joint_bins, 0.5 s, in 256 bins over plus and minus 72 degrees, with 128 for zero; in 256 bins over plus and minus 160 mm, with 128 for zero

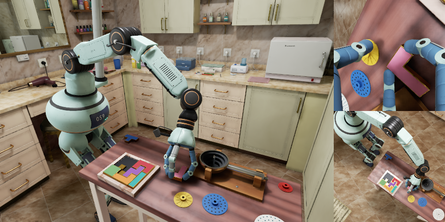R joints 12 59 62 133 -53 109, 604 -287 38, 0 -62 -79, 1 78 -62, 51, tips 0 -34 146, 28 15 147, -30 17 146. Torso joints 236. Base. Camera 798 -749 499, -38 82 -42, 91 40 -4

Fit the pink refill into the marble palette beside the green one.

134 101 179 95 173 99 65 128 128 128 128 128 128 128 128 128 128 128 128 128
